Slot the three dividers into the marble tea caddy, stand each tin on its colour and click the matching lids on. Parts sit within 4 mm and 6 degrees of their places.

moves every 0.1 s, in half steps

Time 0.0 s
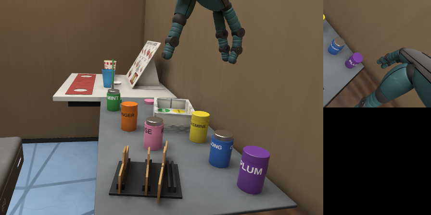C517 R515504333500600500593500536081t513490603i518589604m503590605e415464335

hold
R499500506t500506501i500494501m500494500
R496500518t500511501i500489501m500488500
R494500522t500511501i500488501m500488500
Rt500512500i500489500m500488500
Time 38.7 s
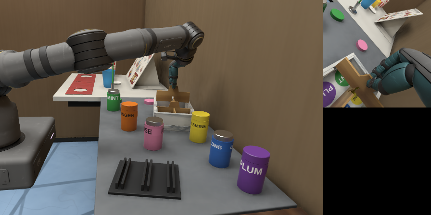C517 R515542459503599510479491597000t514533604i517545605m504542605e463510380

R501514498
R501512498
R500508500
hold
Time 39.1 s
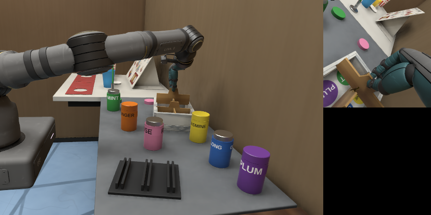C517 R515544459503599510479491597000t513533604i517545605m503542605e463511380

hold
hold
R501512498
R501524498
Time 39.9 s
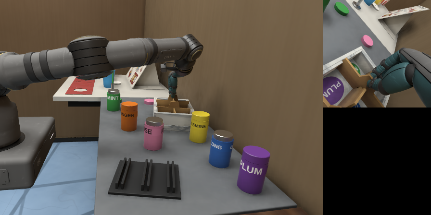C517 R515551459502599510479491597000t513533604i517545605m503542605e463513379

R501526498
R500524500
hold
R501512498
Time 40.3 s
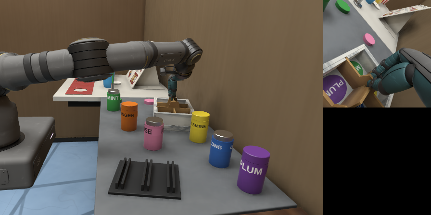C517 R515553459502599510479490597000t513533604i517545605m503542605e464515378

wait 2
R501506498t499514495i500492497m501493497
R500502500t500499500i500499500m500499500
Ri500501500m500501500
R500502500t500499500i499501500m500502500
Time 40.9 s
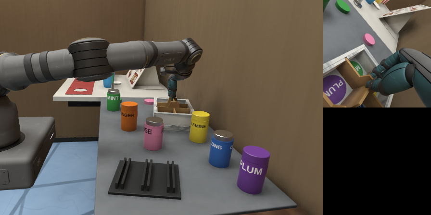C517 R515553459502599510479491597000t513532604i518546605m503544606e464514378

R499500502t500498500i500502500
R501494502t500497500i500503500m500503500
R499480502t500493500i500506499m500508499
R499462496t500495500i500502500m500504500
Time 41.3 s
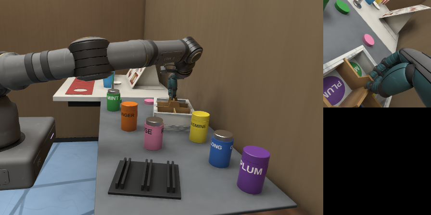C517 R515551459502600510479491597009t513528604i517550605m503549605e463514379

R495446475t500491500i500507500m500508500
R489440453498502499500t500488500i500511500m501511500
R481446423496502501500t500486500i500516500m501515500
R477456403496502501500t500484500i500517500m501516500e479472412
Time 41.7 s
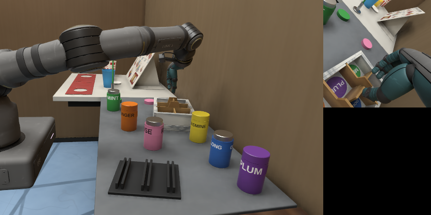C517 R513542450502600508480492598035t513515604i517564605m503562605e462509373

R473468389495502503500t500487500i500514500m500515500e473480402
R472476385495502503500
R473482383495502503500
R473488383495502503500
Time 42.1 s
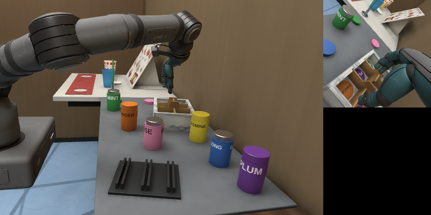C517 R508538430502600506481495598057t513505604i517575605m503574605e456505356

R473494383493502502500
R473496383
R473502383493502502500e449500428
R472508385e449506432
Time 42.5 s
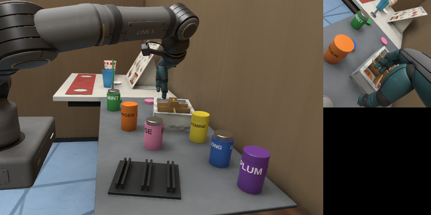C517 R503537410501600502483498598058t513504604i517575605m503575605e447503342

R476518394495502503500e453512442
R479528410
R486536442
R493538469498500501500
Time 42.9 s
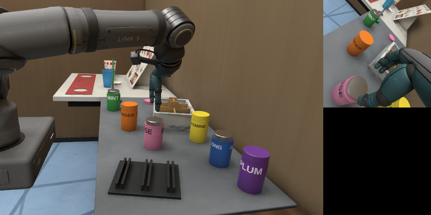C517 R500542395500600501484499599058t513504604i517575605m503575605e440506333

R498528491
R501514498
hold
hold
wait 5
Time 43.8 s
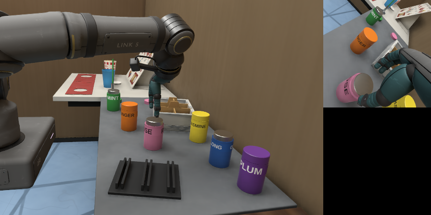C517 R500545395500600500483500599058t513504604i517575605m503575605e439507332

R499512502
R499524504
R499534502
R501534502t500504500i500496500m500497500
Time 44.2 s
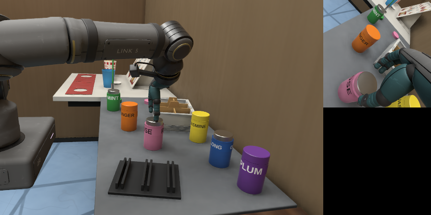C517 R500549395500600500483500599057t513504604i517575605m503575605e439508332

R500530500t500506500i500494500m500495500
R502522501t500506500i500494500m500495500
Rt500505500i500495500m500495500
R500504500t500505500i500495500m500495500
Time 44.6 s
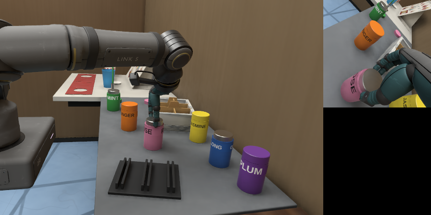C517 R500553395500600500483500599044t513511604i517567605m503568605e439509331

Ri500495500m500495500
Rt499500500i500495500m500495500
Rt500499500i500501500m500495500
Rt500505500i500498500m500499500
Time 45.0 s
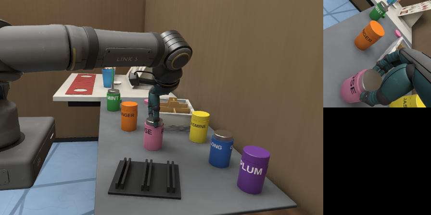C517 R500553395500600500483500599042t513510604i517565605m503564606e439509331

Rt501514498i500494499m500498499
R502498501t502521496i500488498m500496498
R503484503500502500500m500494498
R506464508500504500500t501519496i500487498m500491498
